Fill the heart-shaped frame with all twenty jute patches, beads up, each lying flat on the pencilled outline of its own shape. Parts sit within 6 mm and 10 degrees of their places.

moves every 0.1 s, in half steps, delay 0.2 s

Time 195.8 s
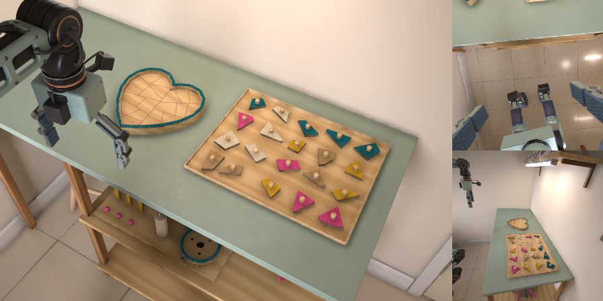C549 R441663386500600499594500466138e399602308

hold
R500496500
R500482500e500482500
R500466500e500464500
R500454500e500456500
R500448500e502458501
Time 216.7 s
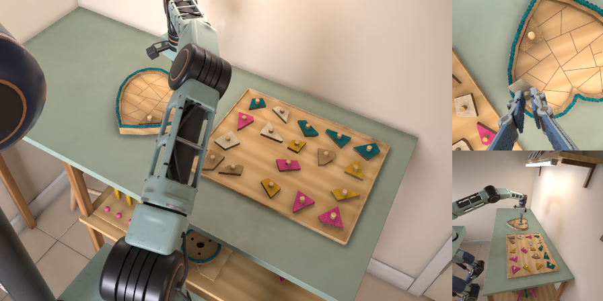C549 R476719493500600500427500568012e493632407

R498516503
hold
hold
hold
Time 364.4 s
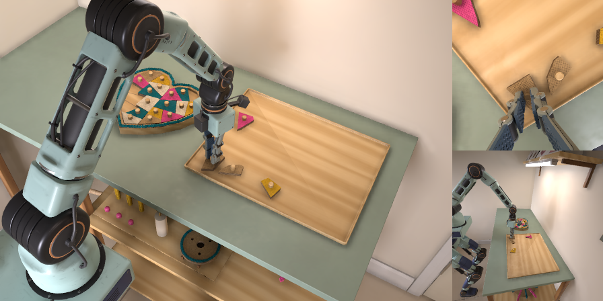C549 R499734448499600499565500424012e465599398

R499478502
R494464505500504500500
R486454512500510500500
R471450526500522500500
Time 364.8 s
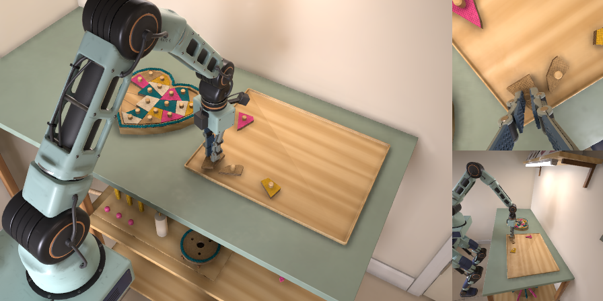C549 R499731448499600499565500424012e464598397

R455450542500534500500
R436462558499546502500
R424474571499554502500
R417488581500560500500
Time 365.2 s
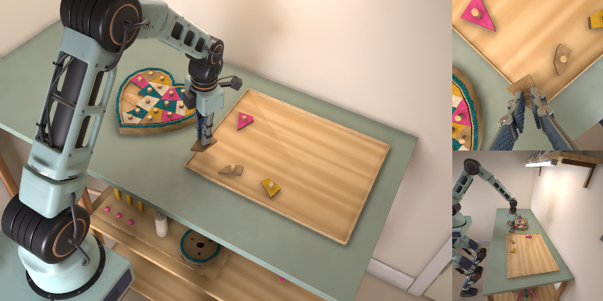C549 R491720455500600500548500412012e457594395

R413496583500564500500
R412500582500566500500
R414500581502564501500
R413498583502564501500
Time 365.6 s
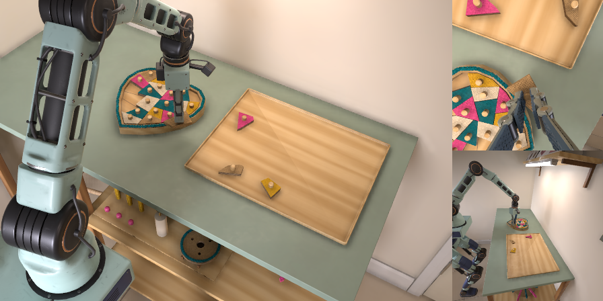C549 R473718472499600499504499400012e447597404

R414500581500564500500
R414500581500564500500
R418500576502562501500
R429504567502554501500
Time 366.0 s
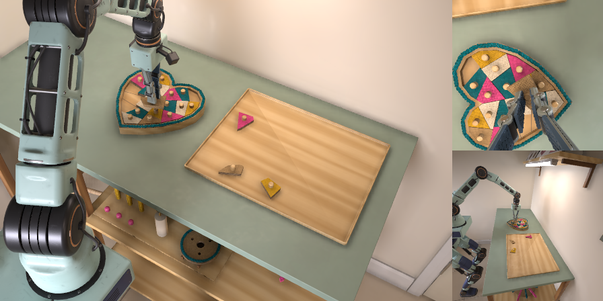C549 R454718490499600498457498410012e436604414

R439510557500544500500
R459518540500532500500
R475522524503520500500
R489520512
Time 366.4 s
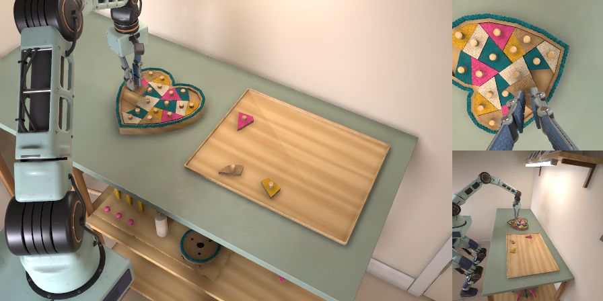C549 R439719504499600498426498432012e426614423

R496514502502502501500
R500508500
hold
hold
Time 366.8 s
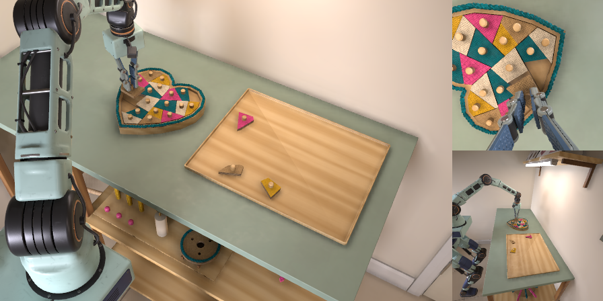C549 R437723506499600499422499437012e424618426

hold
R501504498
R501510498500500497500
R501516498
R500518500
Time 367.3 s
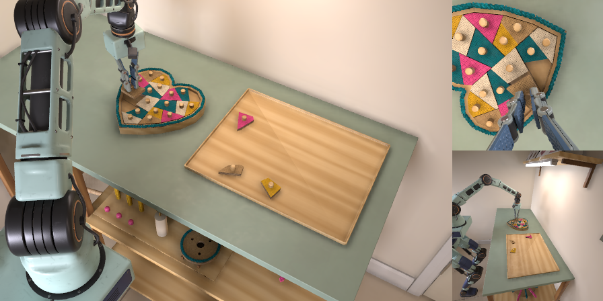C549 R437724506499600500422499437012e424618426

R501518498
R500516500
R500514500
R502512501
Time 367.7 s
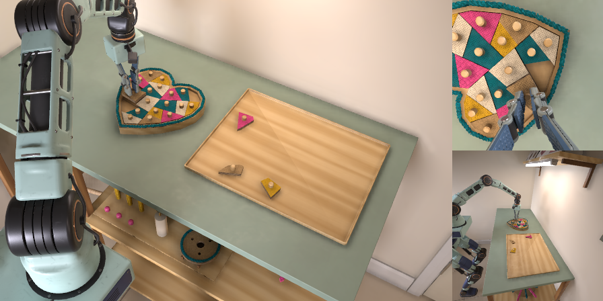C549 R437728505500600499422500437012e424619427

R500512500
R500510500
hold
hold
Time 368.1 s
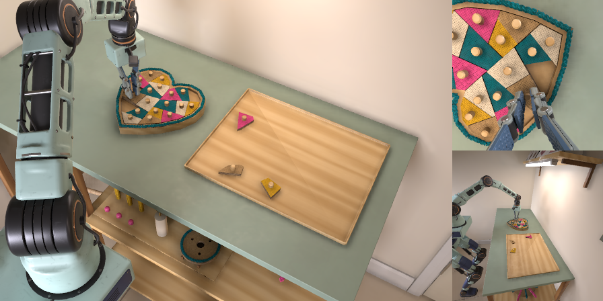C549 R437731505500600499422500437012e424621427

R500502500500500500510
R500502500500500500509
hold
hold
R500494500
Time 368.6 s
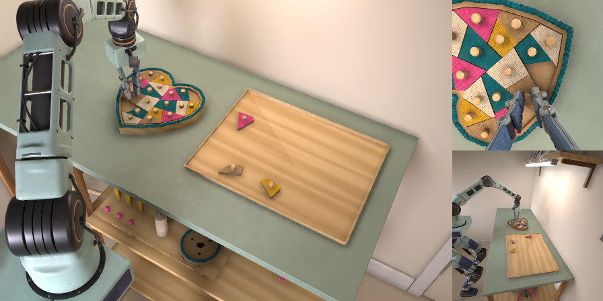C549 R437731505500600499422500437022e424621428

R500486500
R501474498
R505464496500498500500
R517460487500496500505
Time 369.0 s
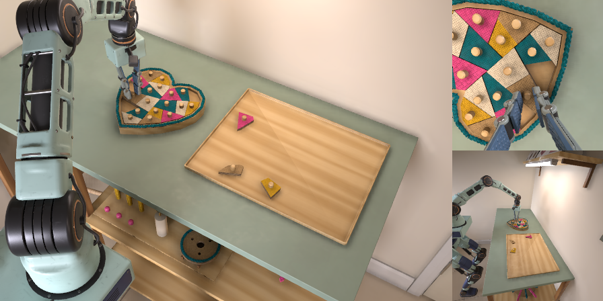C549 R437730505500600499422500437022e424620427

R533462475500494500500
R553470457500490500500
R571482443500486500500
R586494431499484502500
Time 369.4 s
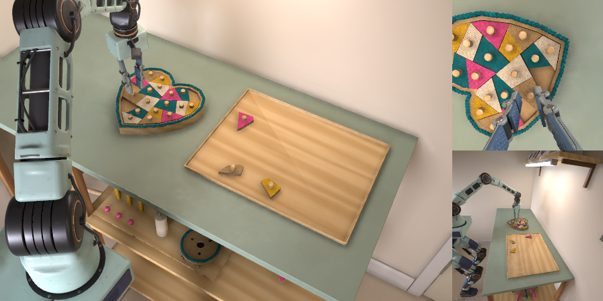C549 R441722503500600500424500435027e425614423

R597500424497482500500
R598500422498482499500
R599500421498482499500
R598500422500482500500
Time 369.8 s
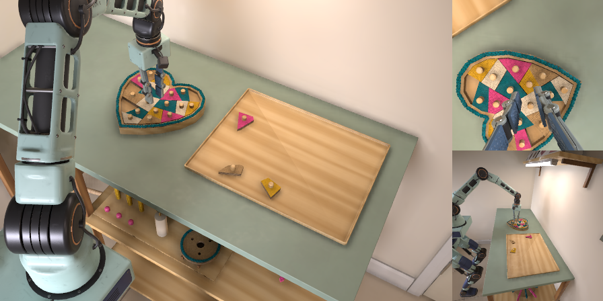C549 R459719488500600500432499426027e434605416

R599500421500480500500
R598500418498480499500
R599500421498480499500
R599500424498482499500
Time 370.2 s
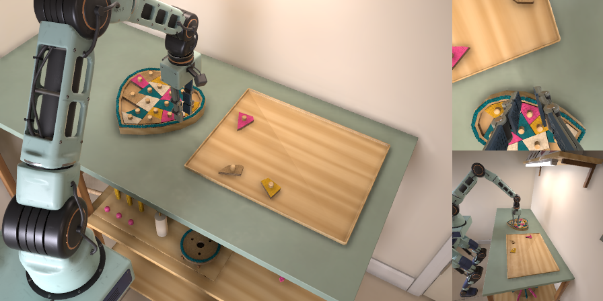C549 R481719471499600500444500417027e444599407

R600500422498482499500
R599500421500480500500
R599500421500480500500
R599500421498482499500
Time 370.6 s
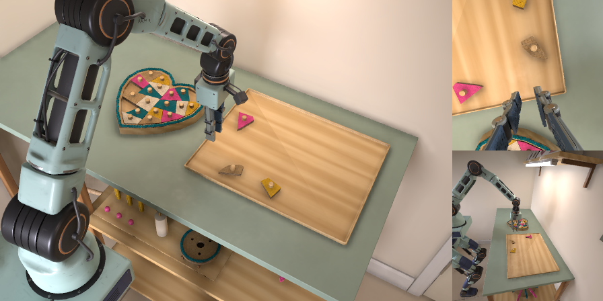C549 R503719454500600500456499410027e455597400

R597502424498482499500
R589506431498482499500
R576514439498486499500
R555524454498490499500
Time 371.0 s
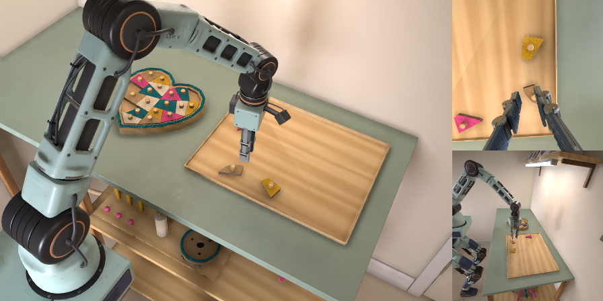C549 R524719437499600499470499405027e466598394

R537532470500492500500
R522530484
R509524494
R503514500
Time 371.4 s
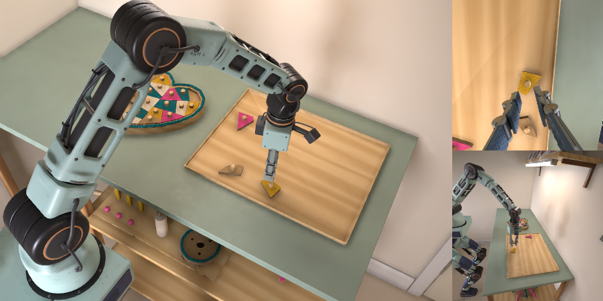C549 R537724426499600499479499402027e475602392

R500506500498500499500
hold
R499500502
hold
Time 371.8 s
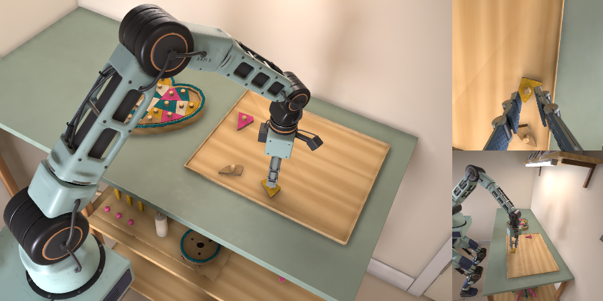C549 R538728425499600499479499402027e477603393

R500502500
R500508500
R500514500
R499520502
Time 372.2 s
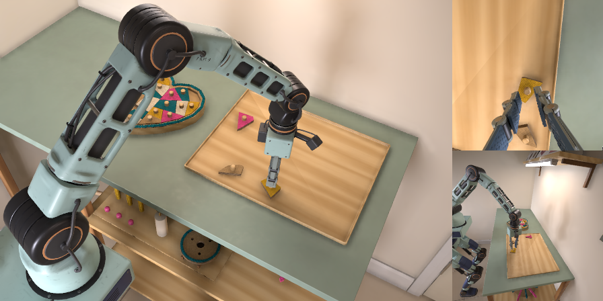C549 R538728426499600499479499402027e477603393

R499522502
R500522500
R500518500
R500510500
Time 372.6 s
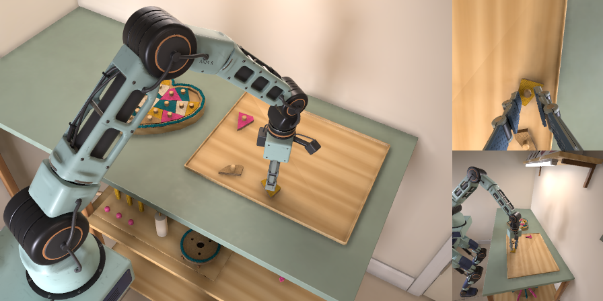C549 R538732426499600499479498402027e478605394

R500504500
R500502500
R500502500500500500473
R500500500
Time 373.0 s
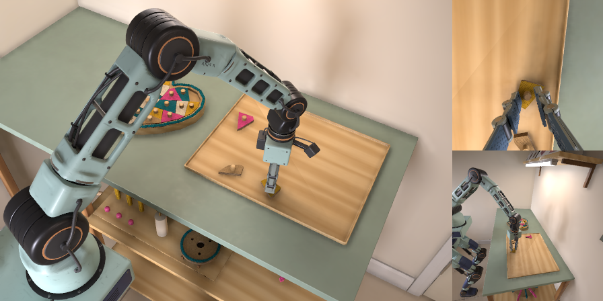C549 R538734426499600499479499402027e479606395

hold
hold
hold
hold
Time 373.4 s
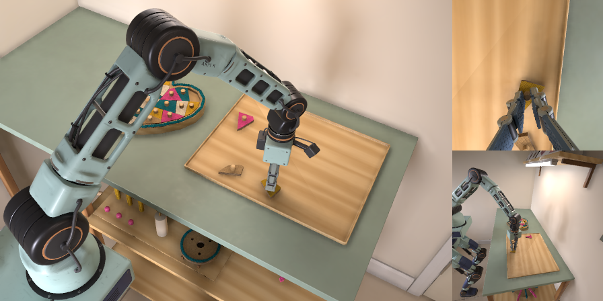C549 R538734426499600499479499402013e479606395

hold
hold
R500490500
R499478502
R495462504500496500500
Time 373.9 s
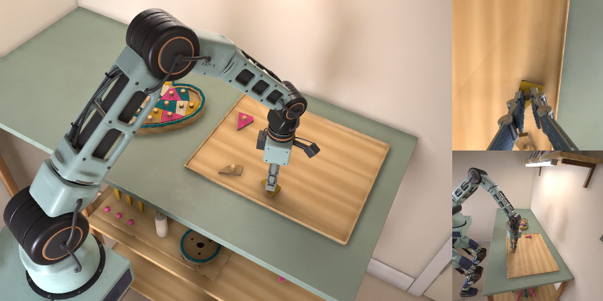C549 R538734426499600499479499402013e479606395

R489452509500488500500
R476448520500476500500
R464450533499464502500
R450462543499450502500
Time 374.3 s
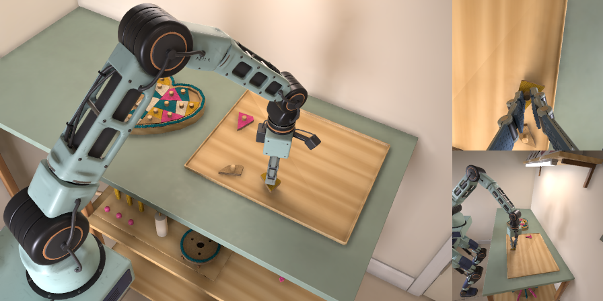C549 R537727427499600499483499401013e476603393

R440476553500440500500
R434490558500434500500e482490497
R433496563499432502500
R432500560499432502500
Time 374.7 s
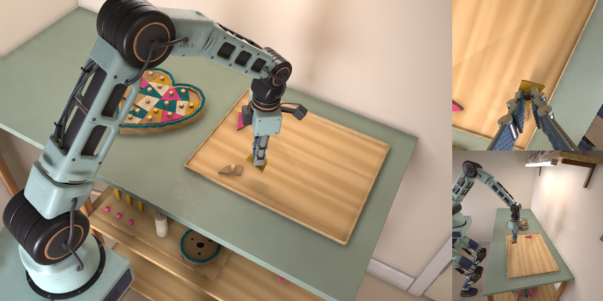C549 R527718436500600499519499402013e469598391

R431500561502430501500
R431500561502430501500
R431500561502430501500
R431502561500430500500
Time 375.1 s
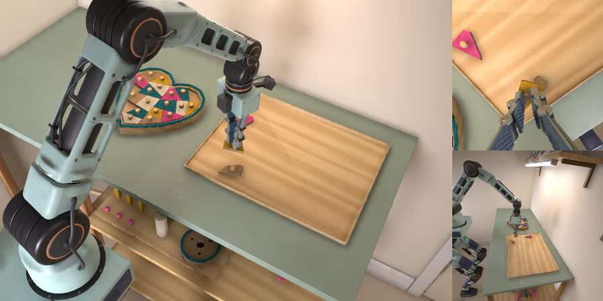C549 R512718449500600498565499424013e466597393

R431500561500432500500
R431500561502432501500
R432500560502432501500
R432500560500430500500
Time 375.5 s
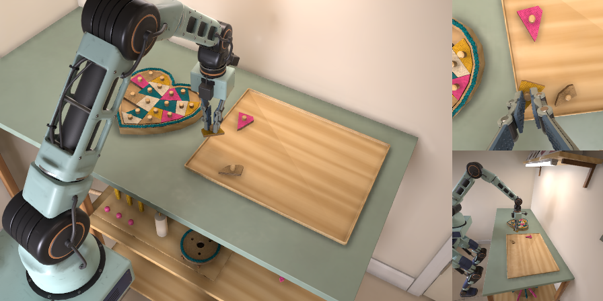C549 R496718463500600499595499468013e464598397

R431502561500430500500
R431500561500432500500
R431500561502432501500
R431500561502430501500
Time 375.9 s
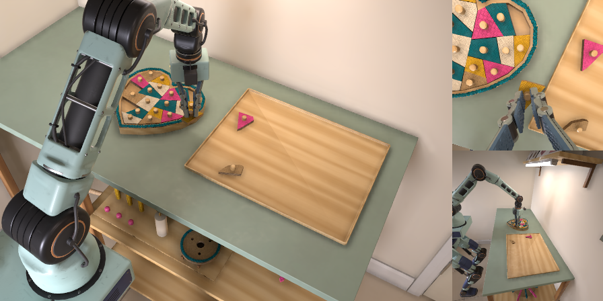C549 R481718476500600499598500520013e462602403

R432500560503430500500
R431500561501430498500
R431500561500432500500
R431502561500432500500
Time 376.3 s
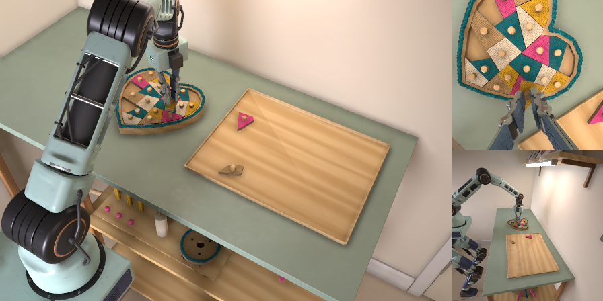C549 R466718489500600500574500567013e460607410

R431500561502430501500
R432500560502432501500
R434500558503434500500
R444506551503442500500
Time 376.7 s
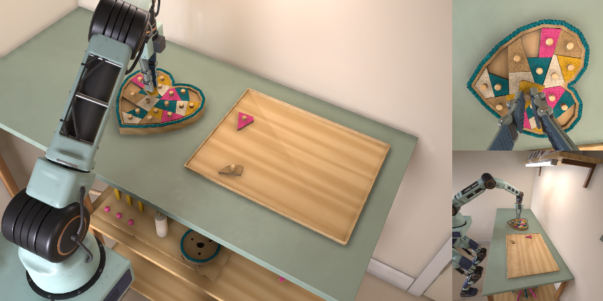C549 R451718503500600500531500595013e457617420

R454510541501454498500
R467518528500468500500
R479522519502480501500
R491520509502490501500
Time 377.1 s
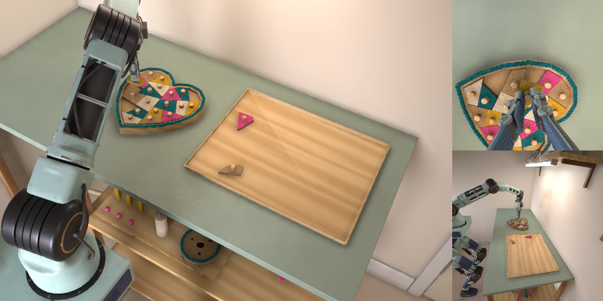C549 R439719513500600500488500599013e451627428

R498514503
R500508500
hold
hold
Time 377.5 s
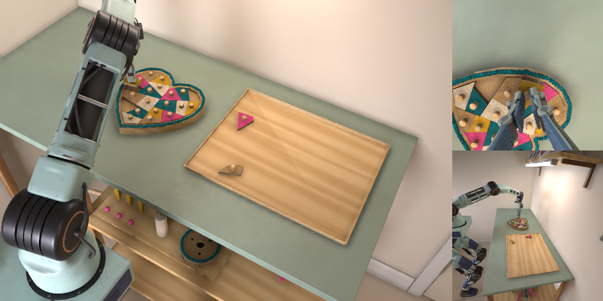C549 R436723516500600501478500597013e449631431

hold
R502504501
R500508503
R500514503
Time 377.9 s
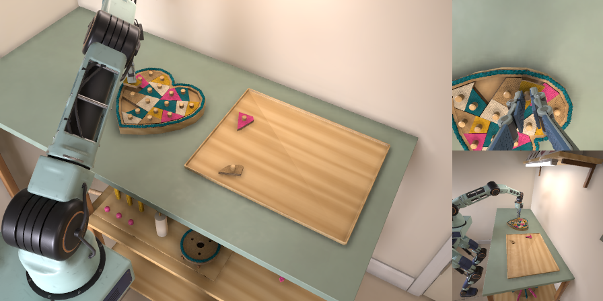C549 R436724516500600501478499598013e449631431

R500516500
R500518500
R501516498
R500516500
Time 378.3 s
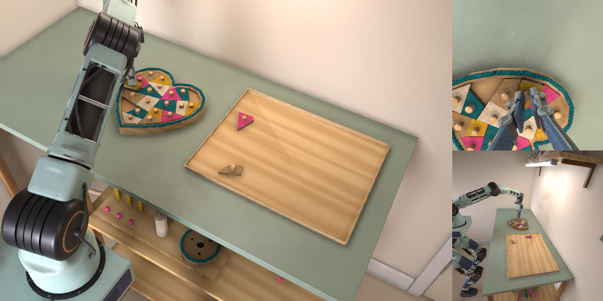C549 R436726516500600501478499598013e449632431

R500514500
R499512502
R500508500
R500504500
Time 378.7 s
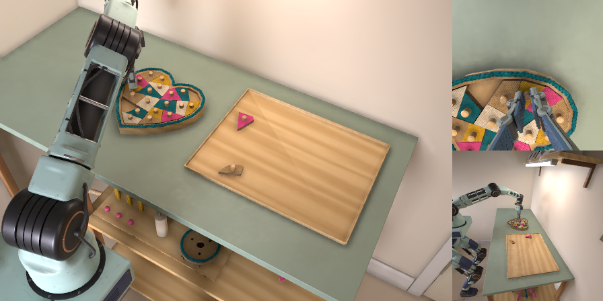C549 R436730516500600501478499598013e449634432

hold
hold
R500502500498500499510
R500502500498500499509
R500502500500500500500
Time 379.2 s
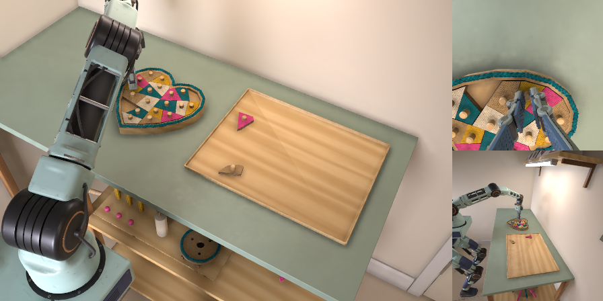C549 R436730516500600501478499598013e450634432

hold
R500494500
R500486500
R503474500
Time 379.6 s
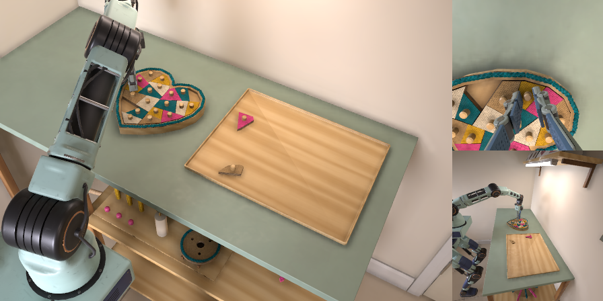C549 R436731516500600500478500598022e449635432

R507462497500502500500
R520458492500506500504
R541462485500512500500
R567472479500518500500
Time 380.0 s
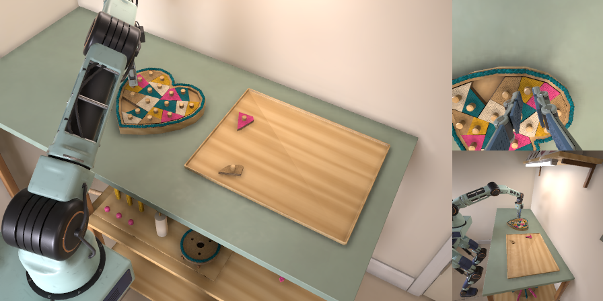C549 R437724516500600500479500598022e449632431

R591484469500524500500
R608494462499530502500
R621500459499534502500
R626502458500534500500
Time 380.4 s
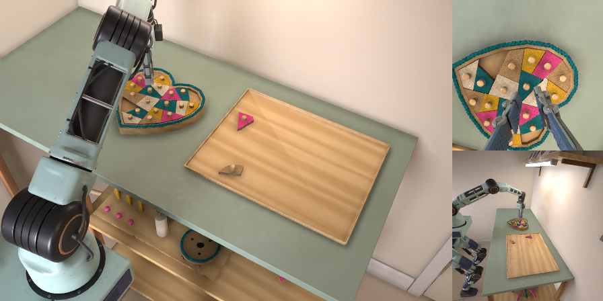C549 R454719510500600501494499600026e456625426

R626500458500534500500e556492466
R626500458497536500500e555504471
R626500458498536499500
R624500458500534500500
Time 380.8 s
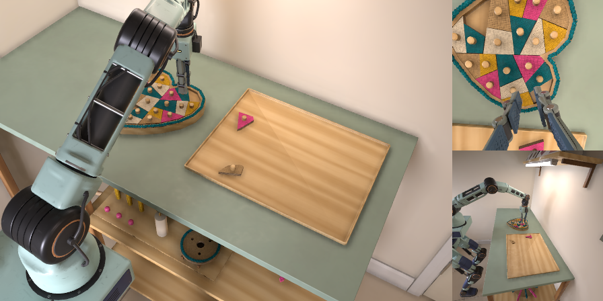C549 R481719501500600501520499598026e468622418

R622498457500534500500
R614506461500532500500
R595514470498526499500
R574524477498520499500
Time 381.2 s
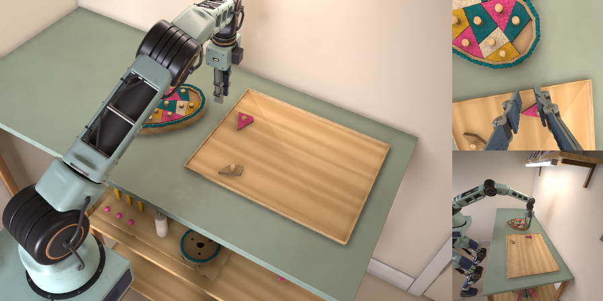C549 R508719492499600500545500589026e479624412

R548532485500512500500
R526532491501506498500
R510526497
R503516500
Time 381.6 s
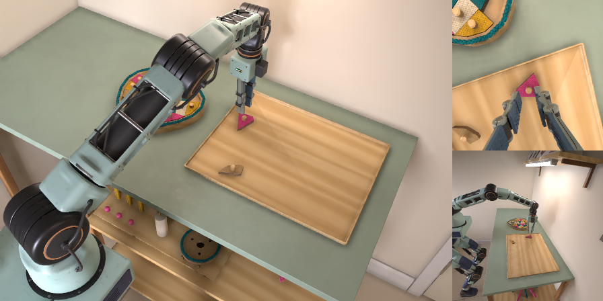C549 R522725487499600500556501583026e485630411

hold
hold
R500500500
hold
R500504500
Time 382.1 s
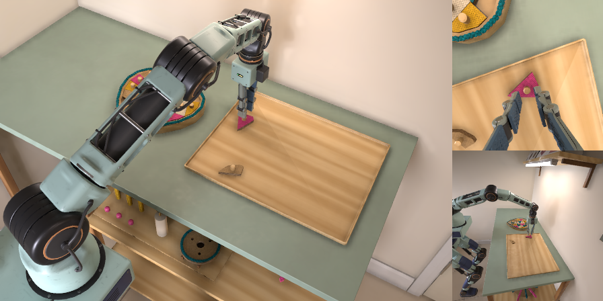C549 R523728487500600500557500582026e486631411

R500508500
R500514500
R500518500500502500500
R500522500
R499522502
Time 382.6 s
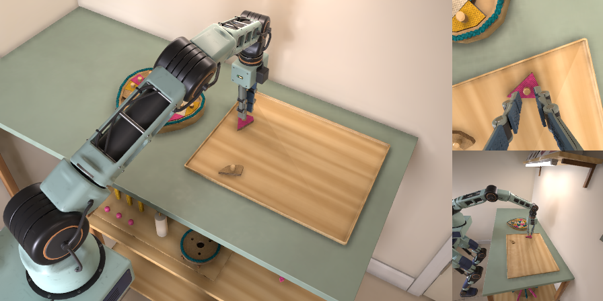C549 R523729487500600500557500582026e486632411

R500516500
R500508500
R500504500
hold
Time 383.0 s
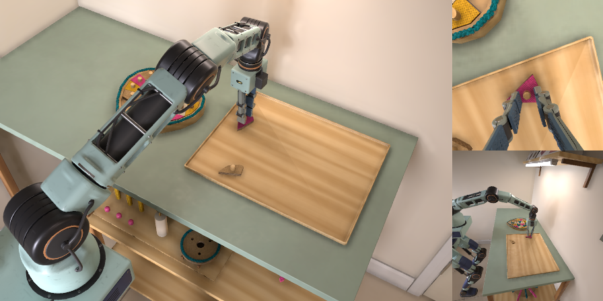C549 R523734487500600500557500582026e487634412

hold
R500500500500500500474
hold
hold
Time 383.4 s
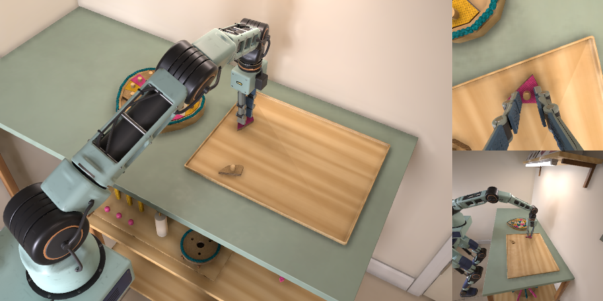C549 R523734487500600500557500582026e487634412

hold
hold
hold
hold
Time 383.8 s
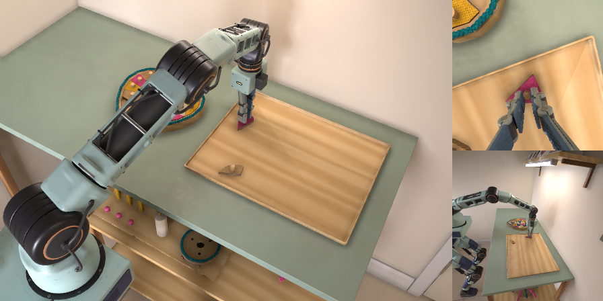C549 R523734487500600500557500582013e487634412

hold
R500488500
R497476500
R493460500500504500500
R483450500500512500500
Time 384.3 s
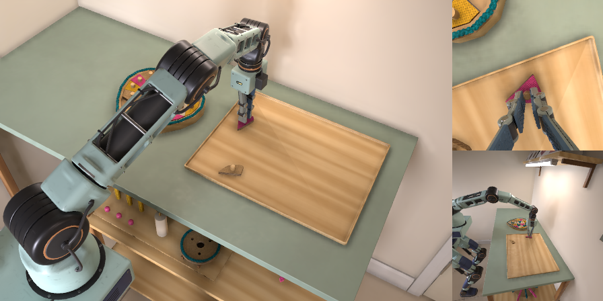C549 R523734487500600500557500582013e486634412

R464446502500524500500
R443450504499538502500
R424464507499552502500
R408478508497564500500
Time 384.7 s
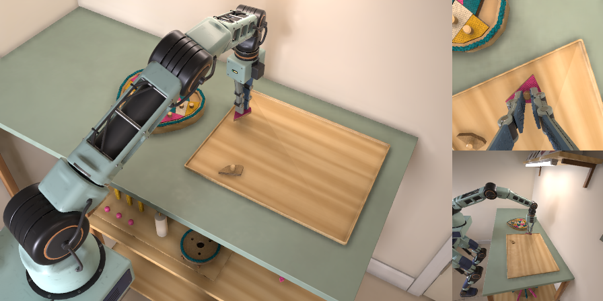C549 R519723487500600501565499576013e483626410

R397490510498572499500
R394498510500574500500
R394500507500574500500
R394500507499576502500
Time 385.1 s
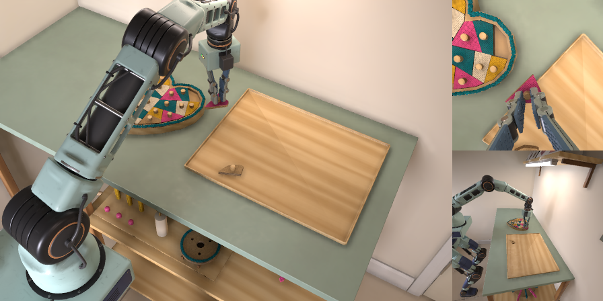C549 R499718489501600500592499539013e472616411

R393500509499576502500
R391500511499576502500
R393498512500576500500
R395500508500574500500
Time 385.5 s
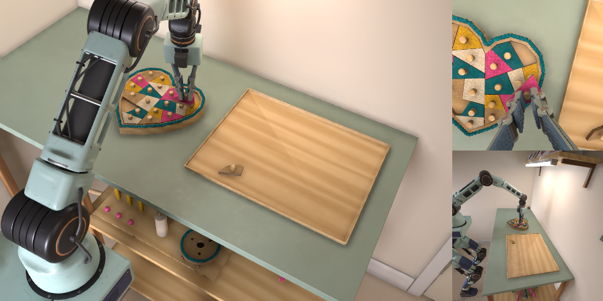C549 R476718491500600499599499484013e458610414

R395500508500572500500
R400500509500570500500
R410504509502564501500
R425508508502552501500
